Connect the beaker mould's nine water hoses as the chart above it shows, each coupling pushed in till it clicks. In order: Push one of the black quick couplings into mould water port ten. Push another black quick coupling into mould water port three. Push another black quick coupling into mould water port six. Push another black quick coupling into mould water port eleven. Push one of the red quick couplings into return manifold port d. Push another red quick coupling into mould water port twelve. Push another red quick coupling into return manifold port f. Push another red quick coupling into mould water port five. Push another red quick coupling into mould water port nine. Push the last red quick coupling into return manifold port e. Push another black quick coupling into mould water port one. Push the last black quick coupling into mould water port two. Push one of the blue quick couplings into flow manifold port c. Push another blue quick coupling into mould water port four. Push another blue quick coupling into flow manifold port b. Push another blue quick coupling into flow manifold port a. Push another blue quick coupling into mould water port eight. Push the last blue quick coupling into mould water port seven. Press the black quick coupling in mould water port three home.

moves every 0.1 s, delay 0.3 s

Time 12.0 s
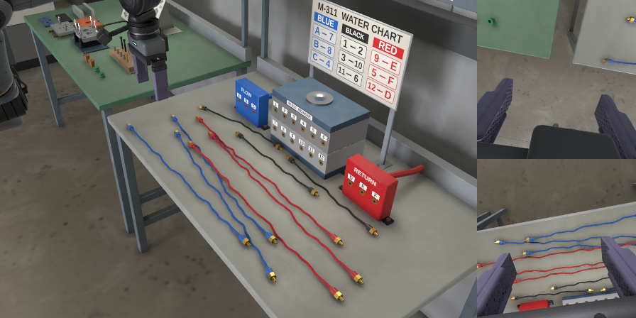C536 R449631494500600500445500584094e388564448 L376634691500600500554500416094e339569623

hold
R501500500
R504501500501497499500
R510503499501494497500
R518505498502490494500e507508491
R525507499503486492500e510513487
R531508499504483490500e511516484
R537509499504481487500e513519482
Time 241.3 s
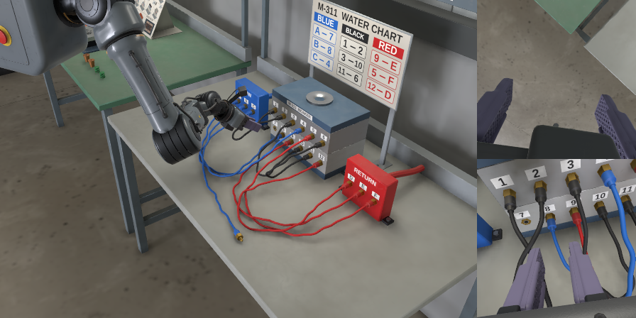C536 R514707580567567532543501410029e463654478 L337585692500600500589500455094e339520615

R497492439498532507500
R493497435499531504500
R487504435499530502500
R484509437498529499500
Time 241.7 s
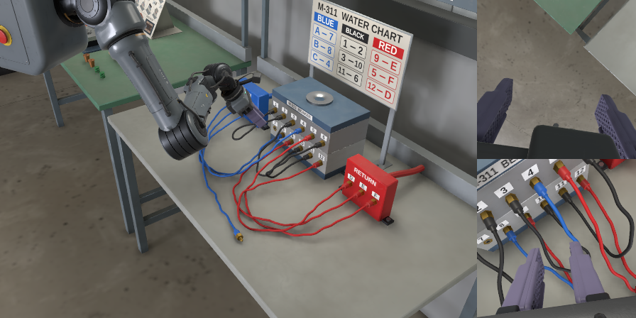C536 R516698561560580500500501400044e473646475 L337585692500600500589500455094e339520615

R482515440497528496500
R480521442496527494500
R477527445494525493500
R475531450492523492500
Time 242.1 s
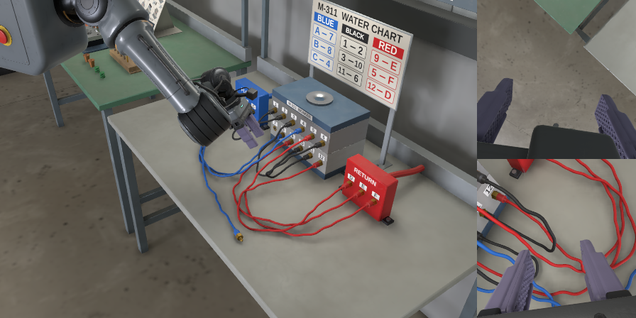C536 R510700533553581474458499409052e483631468 L337585692500600500589500455094e339520615

R473535455491521491500
R472538461489519491500e490523512
R475534470490515493500e487526513
R483524482493510495500
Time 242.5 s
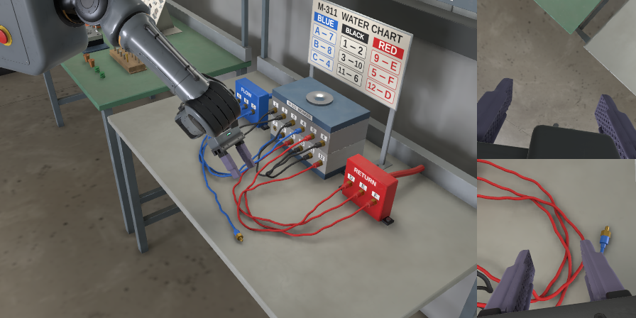C536 R500713510549571448428499431052e484631468 L337585692500600500589500455094e339520615

R491513490496505498500
hold
R500501499500501500500
hold
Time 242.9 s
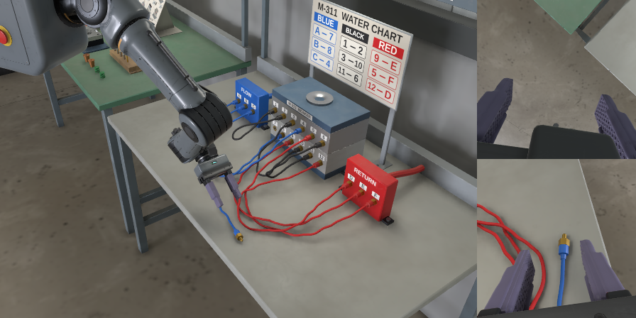C536 R491726499543558431416499446052e479639473 L337585692500600500589500455094e339520615

R500500500
R502503497500501500477
R505508492499503500500
R509516487499505499500
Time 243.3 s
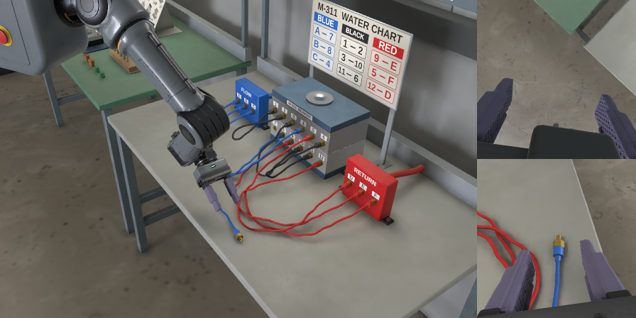C536 R490726498543558430415499447052e479640473 L337585692500600500589500455094e339520615

R513524483499508498500
R513528482499508499500
R509528486499506499500
R505523491499503499500
